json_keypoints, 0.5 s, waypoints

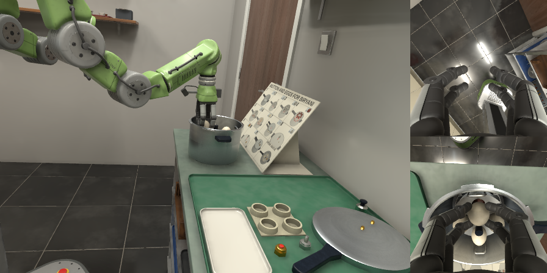R 558 -232 122, 5 -3 -100, 56 83 1, 22, tips 19 -19 146, 18 20 146, -18 18 146, -18 -18 146. L 465 436 193, 19 7 -98, 33 -94 0, 40, tips 18 28 147, 18 -28 146, -18 -28 146, -18 28 146. Base. Camera -147 -869 409, 70 63 -33, 69 -72 10
{"right": {"points": [551.8, -228.7, 241.6, 546.2, -249.3, 121.6, 569.9, -214.2, 122.0], "thumb": [18.8, -18.8, 146.4], "index": [18.4, 19.5, 146.4], "middle": [-18.4, 18.3, 146.2], "ring": [-18.4, -17.9, 145.9]}, "left": {"points": [441.7, 427.5, 310.2, 474.9, 408.0, 192.7, 454.9, 464.3, 192.9], "thumb": [18.4, 27.9, 146.6], "index": [18.4, -27.9, 146.5], "middle": [-18.4, -27.9, 146.5], "ring": [-18.4, 27.9, 146.5]}, "base": [0.0, 0.0, 0.000]}

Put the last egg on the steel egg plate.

{"right": {"points": [551.7, -228.7, 223.1, 550.8, -242.9, 103.2, 565.8, -220.7, 103.5], "thumb": [18.7, -15.5, 145.3], "index": [18.4, 14.1, 145.0], "middle": [-18.4, 14.0, 145.0], "ring": [-18.4, -13.6, 144.7]}, "left": {"points": [441.7, 427.4, 310.2, 474.8, 407.9, 192.7, 454.7, 464.6, 192.9], "thumb": [18.4, 28.1, 146.7], "index": [18.4, -28.2, 146.5], "middle": [-18.4, -28.2, 146.5], "ring": [-18.4, 28.2, 146.5]}}
